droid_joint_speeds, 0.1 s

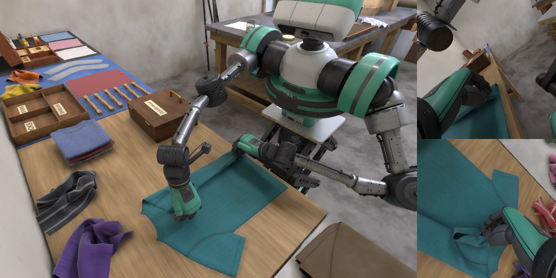R joints 85 -3 -72 35 74 -85 -52, 598 -3 30, -2 -48 -88, 1 88 -48, 0, tips 16 48 121, 21 57 125, 5 56 125, -12 51 122, -28 54 109. L joints 29 46 -53 130 80 -43 -39, 288 -53 34, -1 -46 -89, 1 89 -46, 0, tips 15 -52 119, 21 -55 125, 4 -52 123, -12 -51 122, -28 -52 109. Torso joints 225. Base. Camera 827 369 641, -51 -59 -63, -75 66 0

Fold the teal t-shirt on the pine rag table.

[-0.01, -0.09, -0.02, -0.14, 0.01, 0.04, -0.04, 1.00, -0.030, -0.190, 0.110, 0.010, 0.110, 0.050, -0.010, 0.070, 0.030, 0.000, 0.046, 0.000, -0.001, 0.046, 0.000, -0.06, 0.08, 0.02, -0.02, 0.11, 0.03, -0.14, 1.00, -0.020, 0.190, 0.110, 0.010, -0.111, 0.050, 0.000, -0.070, 0.030, 0.000, -0.040, 0.000, 0.000, -0.040, 0.000, 0.013, 0.000, 0.000, 0.00]
